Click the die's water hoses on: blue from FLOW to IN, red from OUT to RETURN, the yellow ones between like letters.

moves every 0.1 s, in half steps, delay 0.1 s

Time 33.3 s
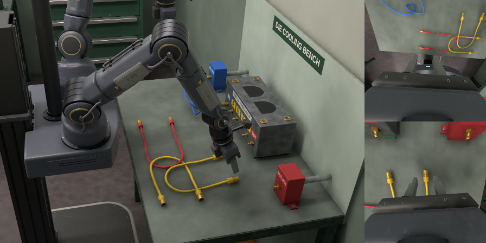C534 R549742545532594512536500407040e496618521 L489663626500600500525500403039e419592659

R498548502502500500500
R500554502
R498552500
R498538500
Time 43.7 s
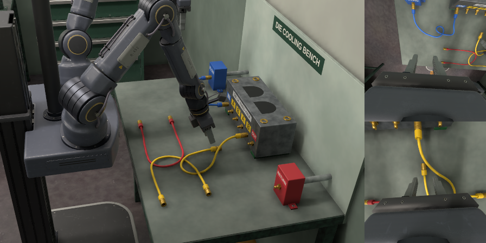C534 R532740585532594510531499405040e484613566 L503673682500600500525500403039e427598669

hold
R498506500500498500494
R496518501
R496530501502500498489
R497540504502500498500
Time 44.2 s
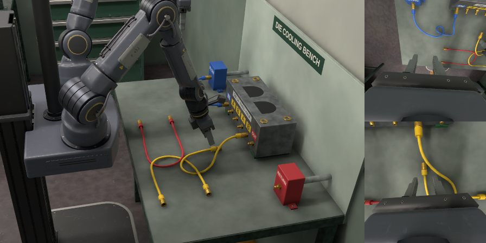C534 R532744586533594510531500405037e486616569 L503673682500600500525500403039e427598669

R499548504
R506550503
R512538502
R518518503
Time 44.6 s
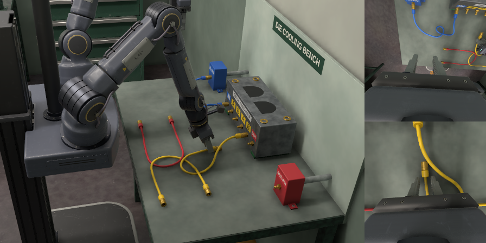C534 R534754587533594511531500405029e490625574 L503673682500600500525500403039e427598669

R517504505
R514500504
R510500502
hold
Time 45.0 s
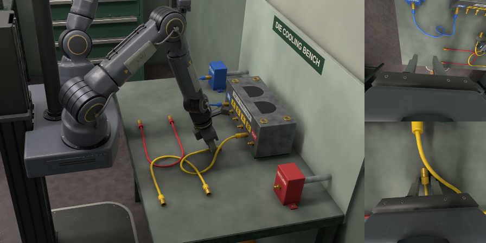C534 R537755588533594511531500405029e492626573 L503673682500600500525500403039e427598669

R500498500
R498498500500500500481
hold
hold
hold
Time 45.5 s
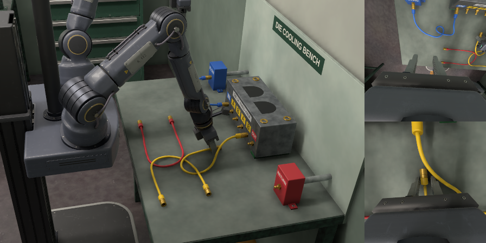C534 R537755588532594511531500405029e492626573 L503673682500600500525500403039e427598669

hold
hold
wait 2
R498492500
R497484508
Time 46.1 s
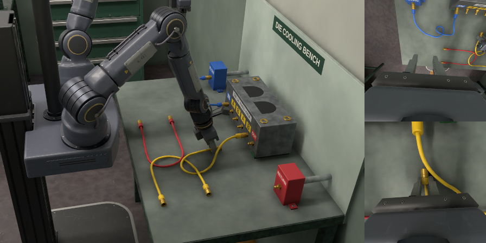C534 R537754588532594511531500405018e492626573 L503673682500600500525500403039e427598669

R491480533
R484480560500502500500
R483478578500504500500
R488476587500506500500
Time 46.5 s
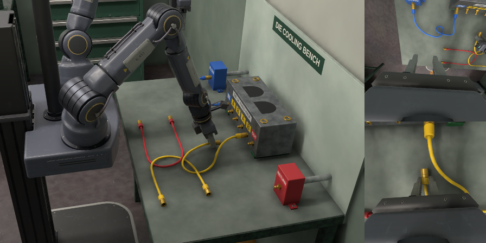C534 R535750600533594510530500405018e486624578 L503673682500600500525500403039e427598669

R501474593500506500500e479508529
R515474594502506498500e493514521
R528480567502506498500e506518511
R534486542e516520503
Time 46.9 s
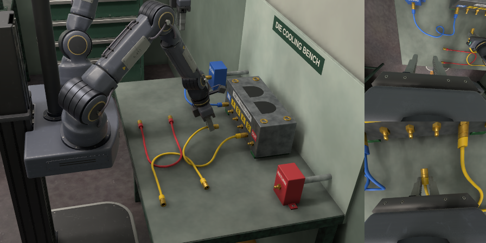C534 R537746617533594509526500404018e483626583 L503673682500600500525500403039e427598669

R531494519e519520497
R525496508
hold
R502498500
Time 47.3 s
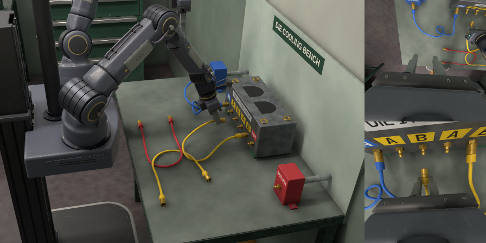C534 R543745622533594509526500403018e486629583 L503673682500600500525500403039e427598669

R500498498
R500498498500502500500
hold
hold
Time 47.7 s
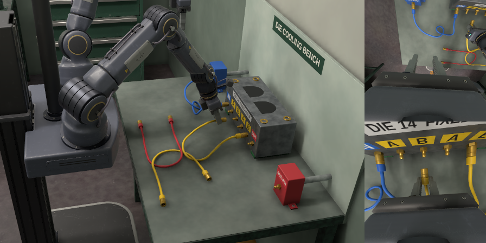C534 R543745622533594509525500403018e486629583 L503673682500600500525500403039e427598669

R504498499500500498500
R512498500501502496500
R518500501
R522500501500502498500
